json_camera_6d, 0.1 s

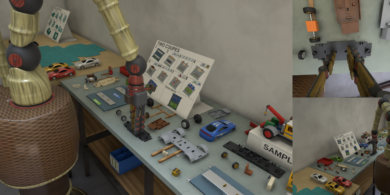R -44 126 1121, -2 90 44, 59 37 -72, 30. Base. Camera 647, 1 -89 -46
{"arm": {"position": [-0.044, 0.126, 1.121], "rotation": [0.807, -0.247, 0.535, 0.590, 0.369, -0.718], "gripper": 0.030}, "base": [0.000, 0.000, 0.000]}

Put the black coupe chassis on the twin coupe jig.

{"arm": {"position": [-0.044, 0.121, 1.118], "rotation": [0.805, -0.248, 0.539, 0.593, 0.370, -0.715], "gripper": 0.012}, "base": [0.000, 0.000, 0.000]}
